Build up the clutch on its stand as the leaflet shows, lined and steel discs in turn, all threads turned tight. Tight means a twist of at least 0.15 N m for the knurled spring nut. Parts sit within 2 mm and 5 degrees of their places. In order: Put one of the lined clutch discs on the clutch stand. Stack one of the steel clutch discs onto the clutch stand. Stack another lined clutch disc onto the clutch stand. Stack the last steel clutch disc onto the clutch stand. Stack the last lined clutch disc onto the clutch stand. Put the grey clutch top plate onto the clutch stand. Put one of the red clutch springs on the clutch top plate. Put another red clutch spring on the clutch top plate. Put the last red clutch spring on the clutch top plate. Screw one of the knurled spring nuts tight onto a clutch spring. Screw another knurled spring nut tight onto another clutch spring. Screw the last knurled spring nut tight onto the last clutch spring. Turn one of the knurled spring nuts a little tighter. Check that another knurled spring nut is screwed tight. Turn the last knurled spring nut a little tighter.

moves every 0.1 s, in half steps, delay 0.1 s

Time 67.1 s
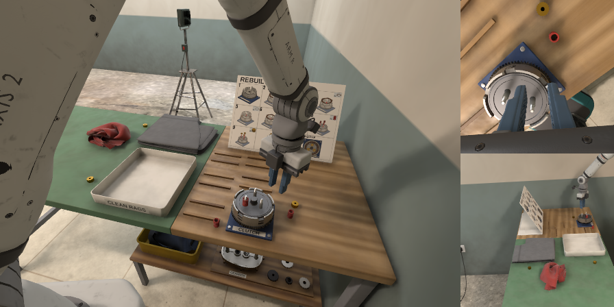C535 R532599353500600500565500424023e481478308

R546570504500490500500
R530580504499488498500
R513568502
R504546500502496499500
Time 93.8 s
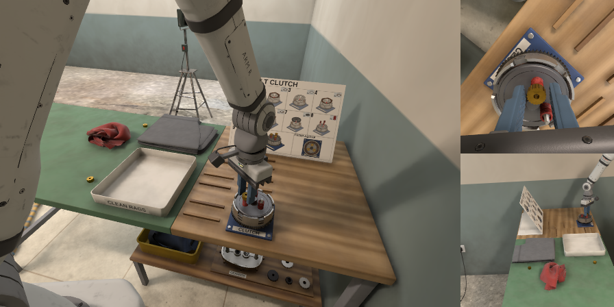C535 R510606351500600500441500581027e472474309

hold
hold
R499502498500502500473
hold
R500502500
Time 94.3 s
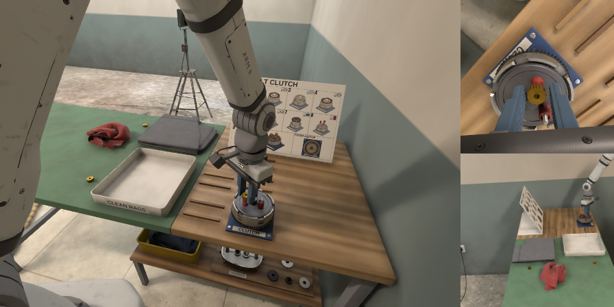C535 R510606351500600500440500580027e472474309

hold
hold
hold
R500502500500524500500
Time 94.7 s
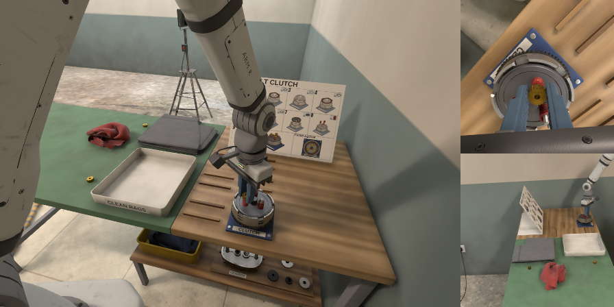C535 R510606351500600500441500580020e472474309

R500502500500568500500
R500502500500600500500
R500502500500612500500
R500502500500614500500
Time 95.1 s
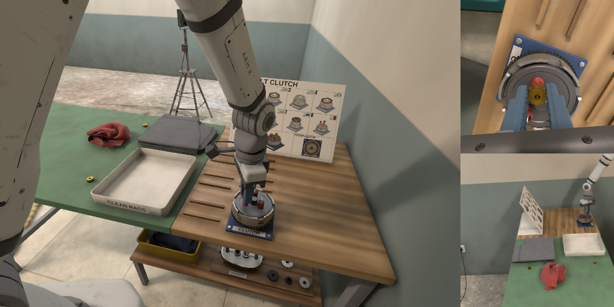C535 R510606351500600500490500599020e472474309

R501502502500614500500
R501502502500614500500
R501502502501612502500
R501502502503612501500
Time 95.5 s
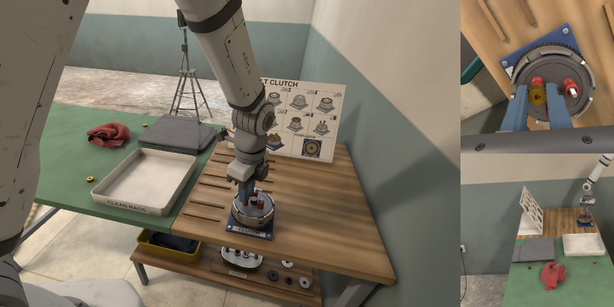C535 R510606351500600500567500574020e472474309

R501502502502614499500
R501502502500614500500
R501502502500614500500
R501502502502614499500
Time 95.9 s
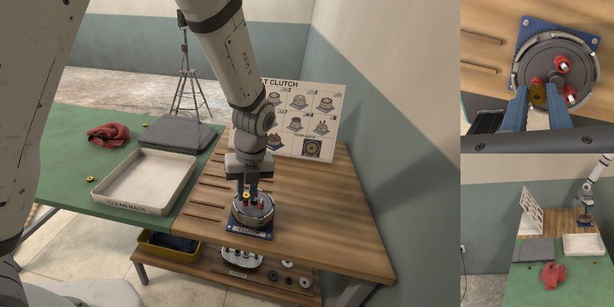C535 R510606351500600500600500500020e472474309

R501502502502612499500
R501502502502612499500
R501502502502614499500
R501502502502614499500
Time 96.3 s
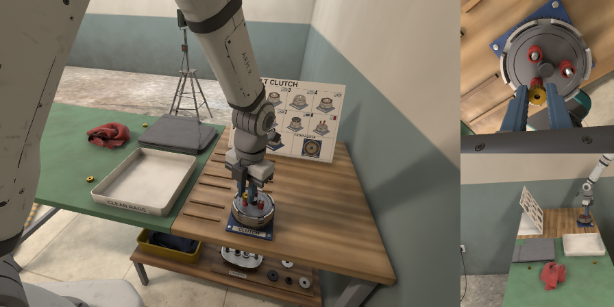C535 R510606351500600500567500426020e472474309

R501502502503612501500
R501502502503612501500
R501502502502614499500
R501502502502614499500
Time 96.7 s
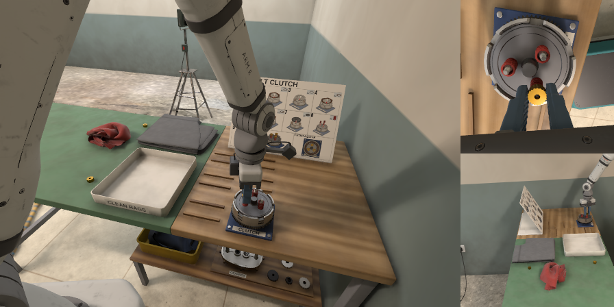C535 R510606351500600500490500401020e472474309

R501502502503614501500
R501502502503614501500
R501502502502614499500
R501502502502612499500
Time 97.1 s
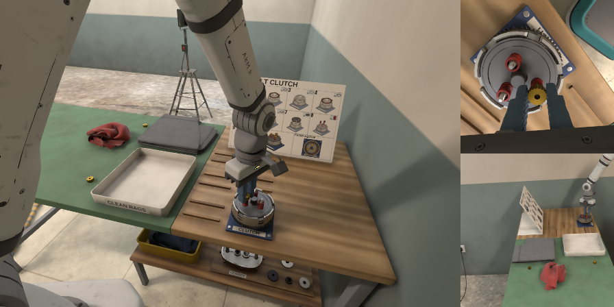C535 R510606351500600500419500442020e472474309

R501502502502612499500
R501502502502614499500
R501502502502614499500
R501502502502588499500
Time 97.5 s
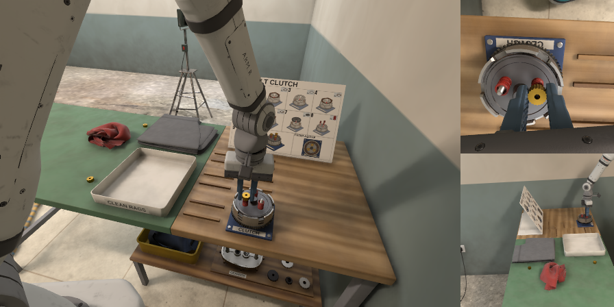C535 R510606351500600499402500521020e472474309

R501502502502544499500
hold
hold
R501502502500500500510
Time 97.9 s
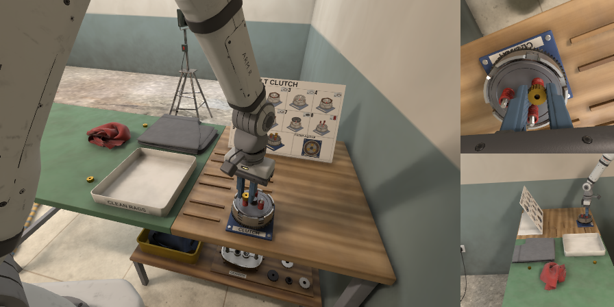C535 R510606351500600500413500549020e472474309

R501502502500500500507
R501502502502498499500
hold
R499502498500492500500
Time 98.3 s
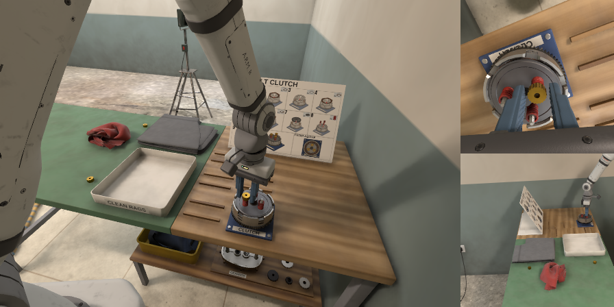C535 R510606351500600500413500549027e472474309

R499502498500454500500
R500502500500412500500
R500502500500390500500
R500502500499386498500
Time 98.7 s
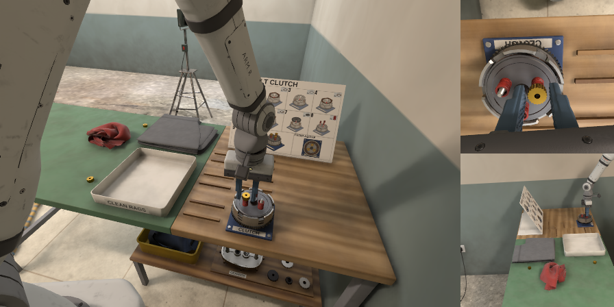C535 R510606351500600500400500508027e472474309

R500504500499386498500
R499502498500388500500
R499502498498388501500
R500502500500386500500
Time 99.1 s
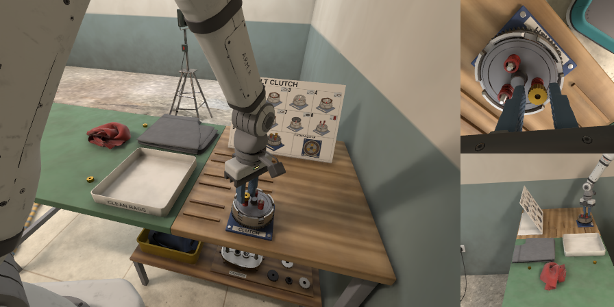C535 R510606351500600500428500431027e472474309

R501502502500386500500
R500502500499388498500
R500502500499388498500
R500502500500386500500
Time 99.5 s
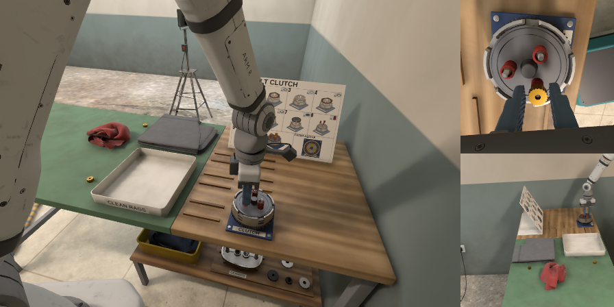C535 R510606351500600500503500400027e472474309

R500502500498386501500
R500502500499386498500
R500502500499386498500
R499502498500388500500
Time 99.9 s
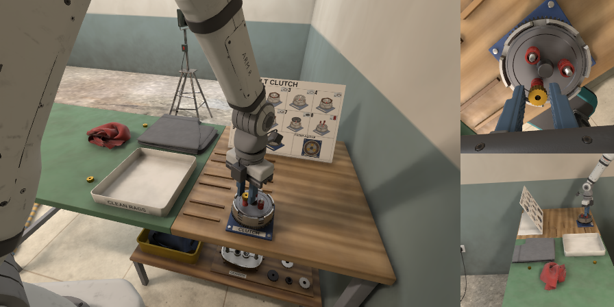C535 R510606351500600500576500436027e472474309

R500502500500388500500
R500502500500388500500
R500502500499386498500
R502502499499386498500
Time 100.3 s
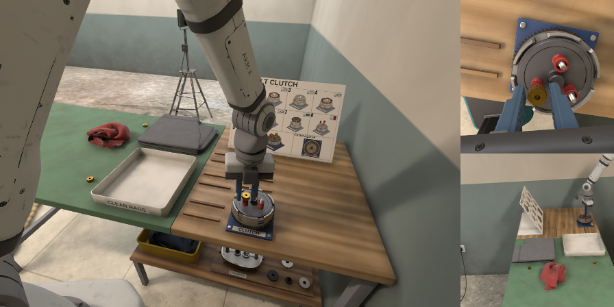C535 R510606351500600500599500513027e472474309

R500502500499386498500
R500502500500388500500
R500502500500388500500
R500502500499386498500
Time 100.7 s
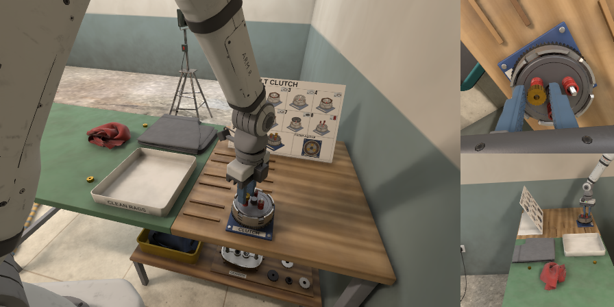C535 R510606351500600500557500582027e472474309

R500502500499386498500
R500502500500388500500
R500502500500388500500
R500502500499394498500
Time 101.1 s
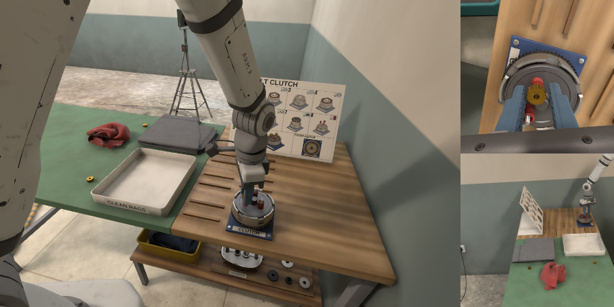C535 R510606351500600500477500597027e472474309

R500502500499432498500
hold
hold
R499502498500500500500
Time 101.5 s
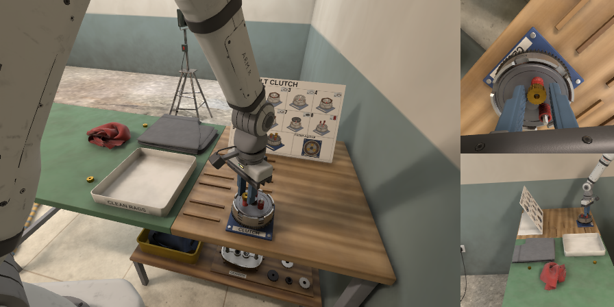C535 R510606351500600500440500580027e472474309

hold
R500502500500500500473
hold
hold
hold
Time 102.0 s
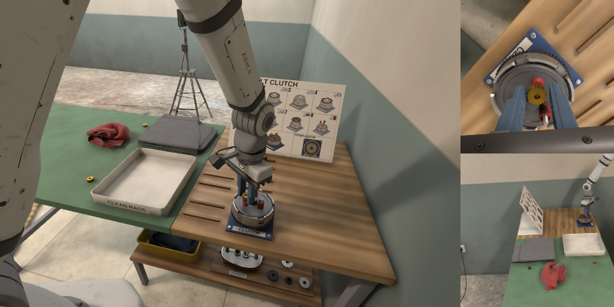C535 R510606351500600500440500580022e472474309

hold
hold
R500502500500508500500
R500502500501546502500
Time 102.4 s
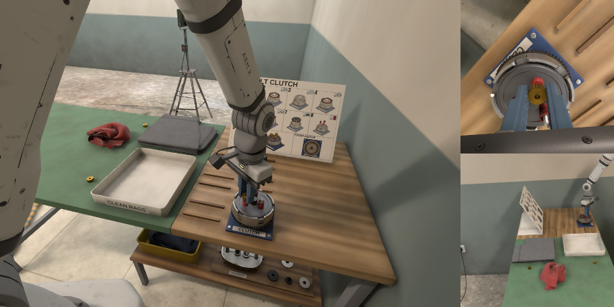C535 R510606351500600500441500581020e472474309

R500502500501588502500
R500502500501610502500
R500502500501614502500
R500502500500612500500
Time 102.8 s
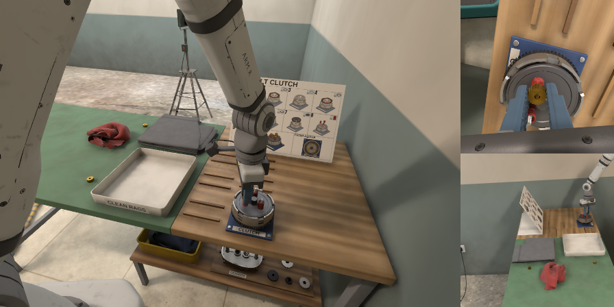C535 R510606351500600500501500600020e472474309

R500502500500612500500
R500502500502614499500
R501502502502614499500
R501502502502614499500
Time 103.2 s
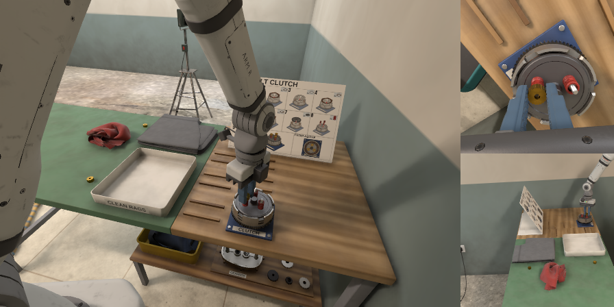C535 R510606351500600500575500567020e472474309

R501502502503612501500
R501502502503612501500
R501502502502614499500
R501502502500614500500
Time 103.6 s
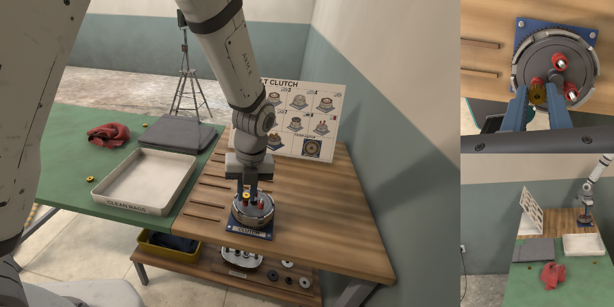C535 R510606351500600500599500489020e472474309

R501502502500614500500
R501502502502614499500
R501502502502612499500
R501502502502612499500
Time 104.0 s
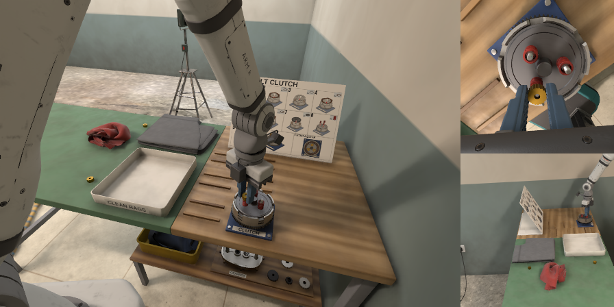C535 R510606351500600500558500419020e472474309

R501502502503614501500
R501502502503614501500
R501502502502612499500
R503502501502612499500
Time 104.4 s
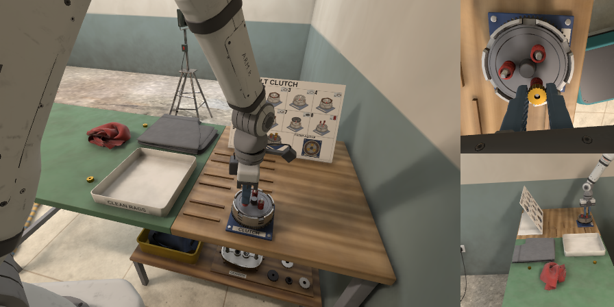C535 R510606351500600500479500402020e472474309

R503502501502614499500
R503502501502614499500
R502502499502614499500
R502502499502614499500
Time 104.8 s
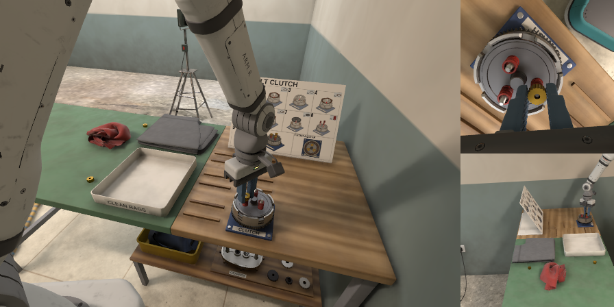C535 R510606351500600499413499450020e473474310

R500502500502614499500
R500502500502612499500
R500502500502604499500
R500502500500566500500
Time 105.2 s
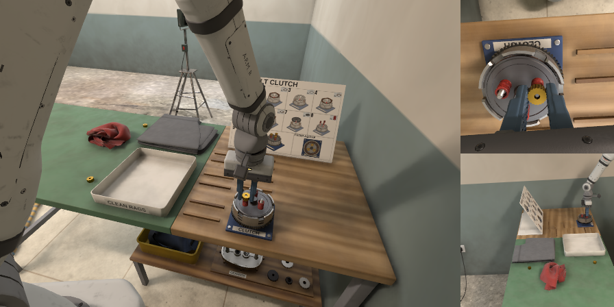C535 R510606351500600500405500530020e473474309

R500502500500526500500
hold
hold
R500502500500500500510
R500502500500500500507
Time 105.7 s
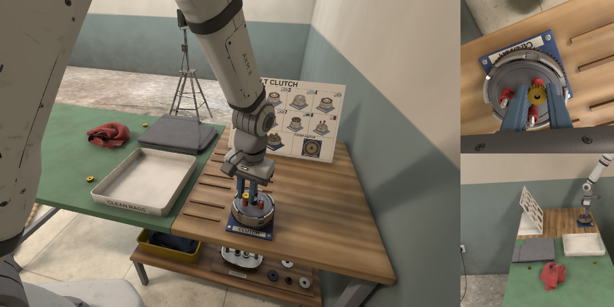C535 R510606351500600500413500549020e473474309

hold
hold
R500502500500492500500
R500502500500452500500
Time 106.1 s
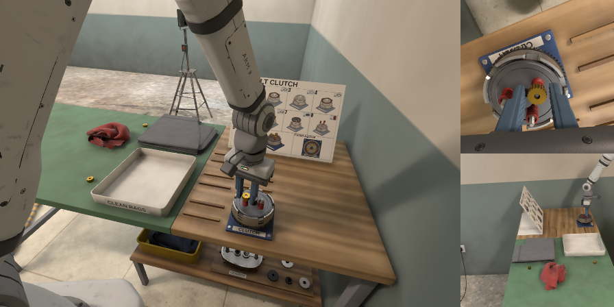C535 R510606351500600500413500548027e473474309

R500502500500412500500
R500502500500392500500
R500502500500388500500
R500502500500386500500
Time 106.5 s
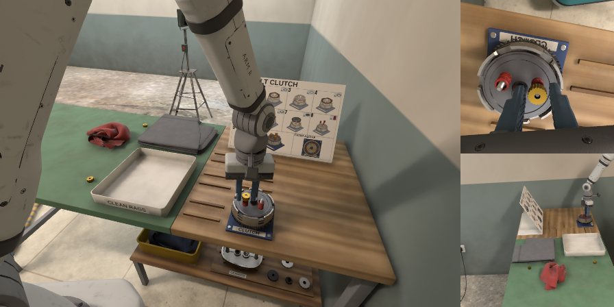C535 R510606351500600500401500487027e473474309

R500502500500386500500
R500502500499386498500
R500502500499386498500
R500502500500388500500
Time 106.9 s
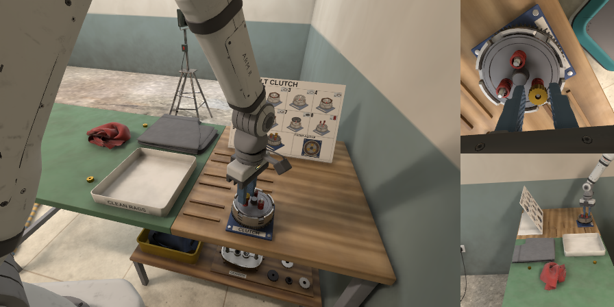C535 R510606351500600500444500417027e472474309

R500502500500388500500
R499502498500386500500
R499502498499386498500
R500502500499388498500
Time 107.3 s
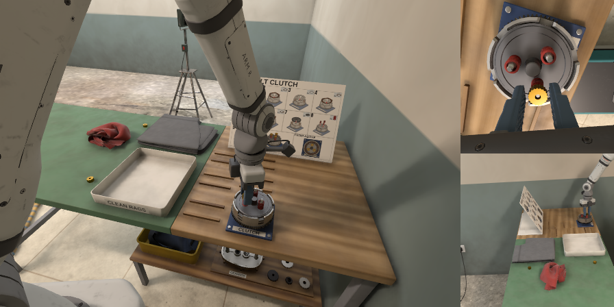C535 R510606351500600500524500403027e472474309

R500502500498388501500
R500502500498386501500
R500502500500386500500
R500502500499386498500
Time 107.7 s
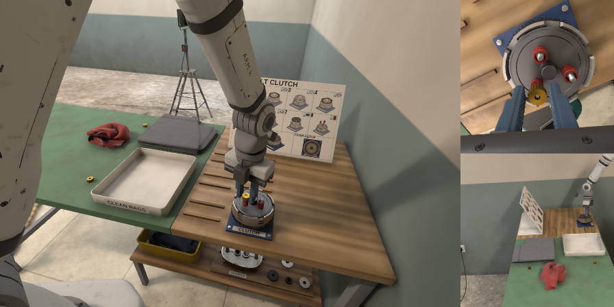C535 R510606351500600500588500453027e473474309

R500502500499388498500
R500502500500388500500
R500502500500386500500
R502502499500386500500
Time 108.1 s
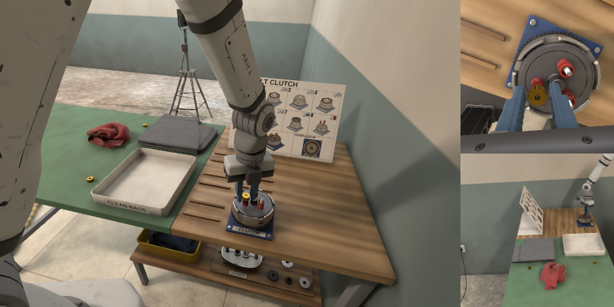C535 R510606351500600500594500533027e472474309

R500502500499388498500
R500502500499388498500
R500502500500386500500
R500502500500386500500
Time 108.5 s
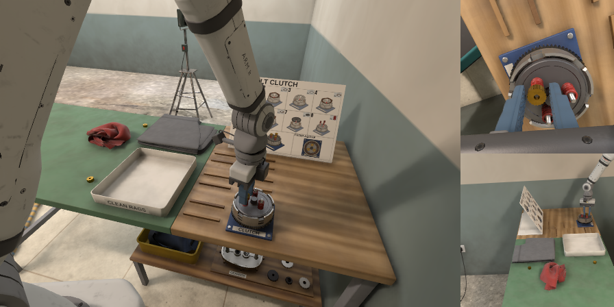C535 R510606351500600500538500592027e472474309

R500502500500388500500
R500502500500388500500
R500502500500394500500
R500502500500432500500
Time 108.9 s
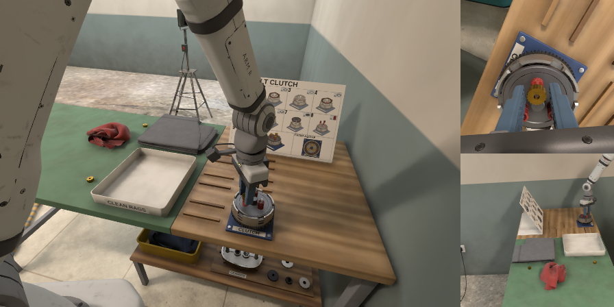C535 R510606351500600500458500591027e473474309

hold
hold
R500502500500500500500
R500502500500500500473
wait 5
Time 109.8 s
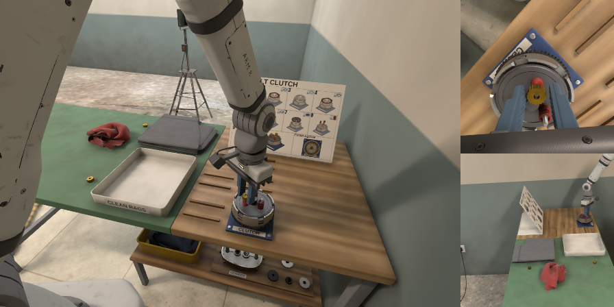C535 R510606351500600500440500580027e473474309

hold
R500502500
R500502500500508500500
R500502500500546500500
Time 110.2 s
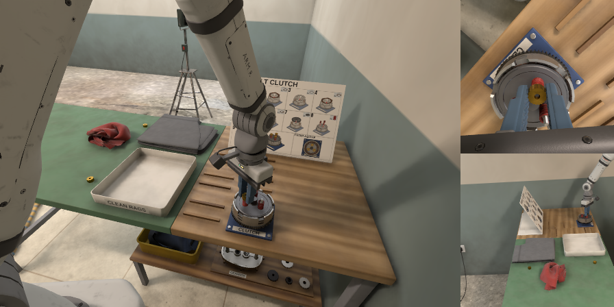C535 R510606351500600500441500581019e473474309

R500502500500588500500
R500502500500608500500
R500502500500612500500
R500502500500614500500
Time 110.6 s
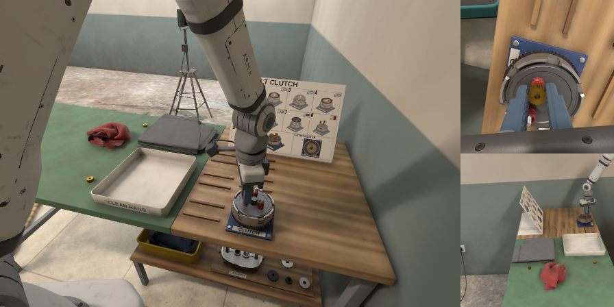C535 R510606351500600500500500600019e473474309

R500502500500614500500
R500502500500614500500
R501502502502612499500
R501502502502612499500
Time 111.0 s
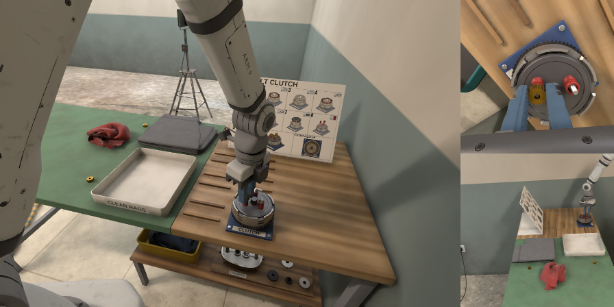C535 R510606351500600500575500567019e473474309

R501502502502614499500
R501502502502614499500
R501502502502614499500
R501502502502614499500
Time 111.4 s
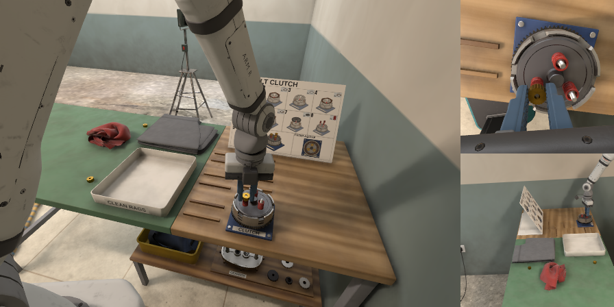C535 R510606351500600499599500489019e473474310

R501502502502612499500
R501502502502612499500
R501502502502614499500
R501502502502614499500
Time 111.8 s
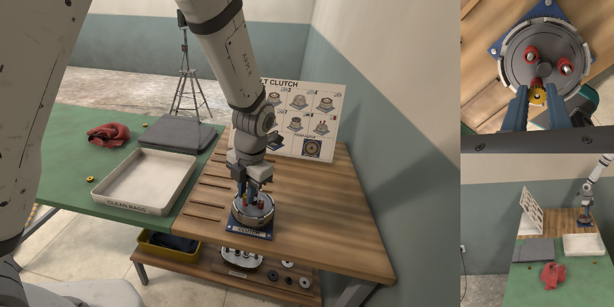C535 R510606351500600499559500419019e473474310

R501502502502614499500
R501502502502612499500
R501502502502612499500
R503502501502614499500
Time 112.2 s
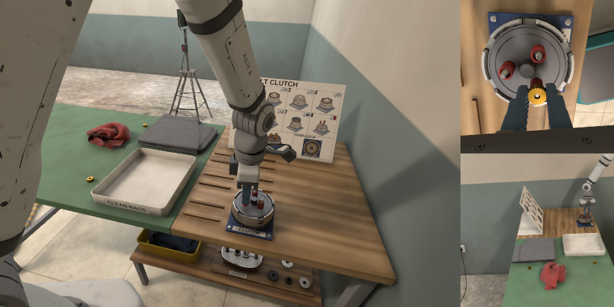C535 R510606351500600499479499402019e473474310

R503502501502614499500
R503502501502614499500
R502502499502614499500
R502502499502612499500
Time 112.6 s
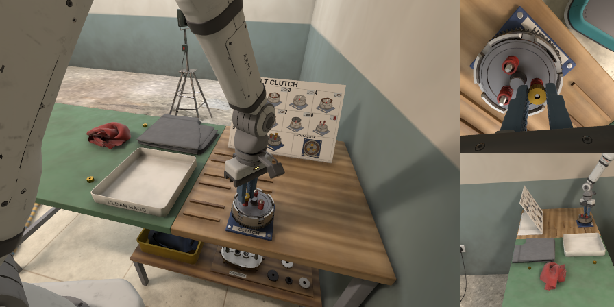C535 R510607351499600499413499450019e473474310

R500502500502612499500
R500502500502614499500
R500502500500606500500
R500502500500566500500
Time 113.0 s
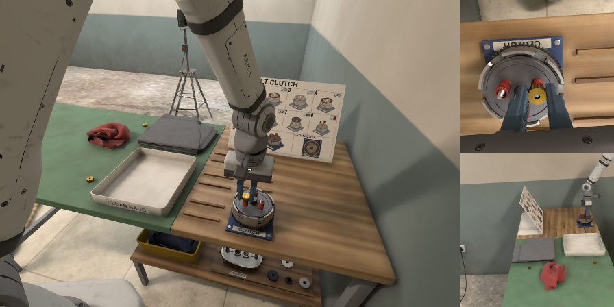C535 R510607351500600500405500530019e473474310

R500502500500526500500
hold
hold
R500502500500498500510
R500502500500498500508
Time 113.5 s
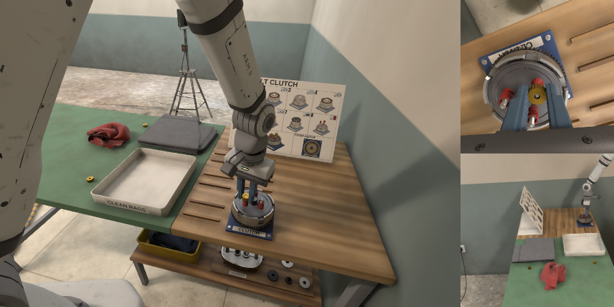C535 R510607351500600500413500549019e473474310

hold
hold
R500502500500494500500
R500502500500460500500
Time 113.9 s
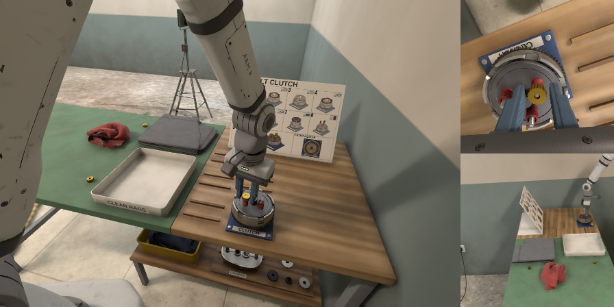C535 R510607351500600500412500548027e473474310

R500502500500422500500
R500502500500404500500
R500502500499400498500
R500502500499400498500
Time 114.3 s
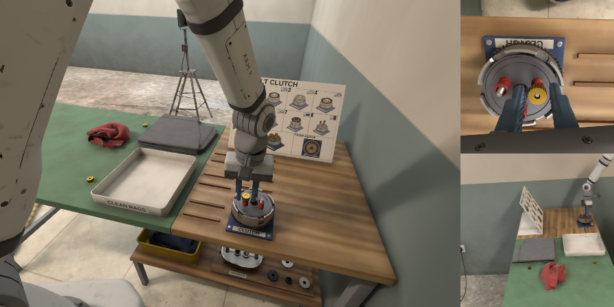C535 R510607351500600500400500503027e473474310

R500502500500400500500
R500502500500400500500
R500502500500400500500
R499502498500400500500
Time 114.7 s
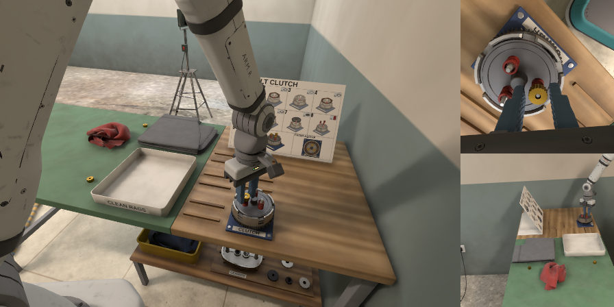C535 R510607351500600500424500435027e473474310

R500502500500400500500
R500502500500400500500
R500502500499406498500
R500502500499440498500
